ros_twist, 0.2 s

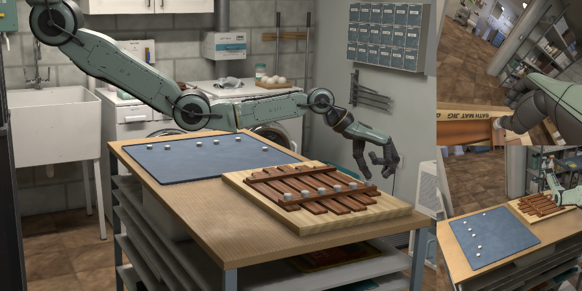R 893 -236 89, 18 -9 -98, 88 -42 20, 26, tips 20 33 149, 30 78 150, 8 78 150, -13 48 80. Base. Camera 27 -1492 568, 30 92 -27, 95 -31 0

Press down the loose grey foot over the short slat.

twist: {linear: {x: -0.001, y: 0.000, z: -0.050}, angular: {x: 0.00, y: 0.00, z: 0.00}}
gripper: {position: 0.026}
thumb: {thumb_x: 0.000, thumb_y: 0.000, thumb_z: 0.000}
index: {index_x: 0.000, index_y: 0.000, index_z: 0.000}
middle: {middle_x: 0.000, middle_y: 0.000, middle_z: 0.000}
ring: {ring_x: 0.000, ring_y: 0.000, ring_z: 0.000}
cmd_vel: {linear: {x: 0.000, y: 0.000}, angular: {z: 0.00}}
